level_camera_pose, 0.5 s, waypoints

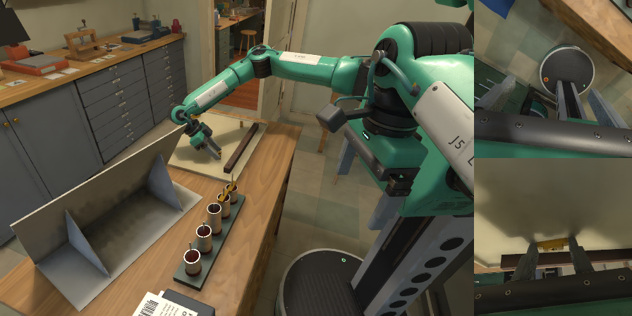R -59 591 817, 65 76 -4, 5 1 100, 46. L 204 284 295, 0 100 0, -7 0 100, 110. Base. Camera 614, 2 60 80, 100 -3 0
R485648454565576496505501600046 L551571324500600500493500600110 B500500500

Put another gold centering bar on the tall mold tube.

R485645454560580499501501600035
